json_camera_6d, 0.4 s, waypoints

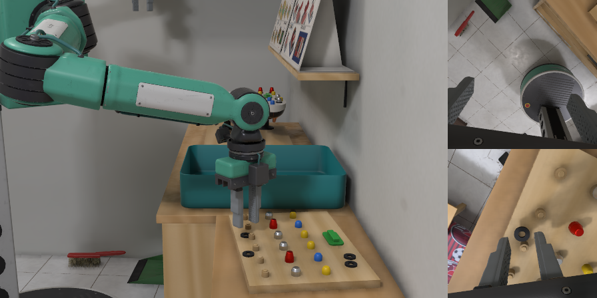R 42 130 1042, 1 97 25, 78 -16 60, 29. L -298 -518 2031, 0 97 24, 55 20 -81, 110. Base. Camera 431, 0 -97 -24
{"right": {"position": [0.042, 0.130, 1.042], "rotation": [-0.625, -0.189, 0.758, 0.781, -0.159, 0.604], "gripper": 0.029}, "left": {"position": [-0.298, -0.518, 2.031], "rotation": [0.836, -0.133, 0.532, 0.548, 0.204, -0.811], "gripper": 0.110}, "base": [0.000, 0.000, 0.000]}

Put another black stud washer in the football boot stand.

{"right": {"position": [0.042, 0.154, 1.048], "rotation": [-0.626, -0.187, 0.757, 0.779, -0.160, 0.606], "gripper": 0.029}, "left": {"position": [-0.298, -0.518, 2.032], "rotation": [0.836, -0.134, 0.532, 0.548, 0.203, -0.811], "gripper": 0.110}, "base": [0.000, 0.000, 0.001]}
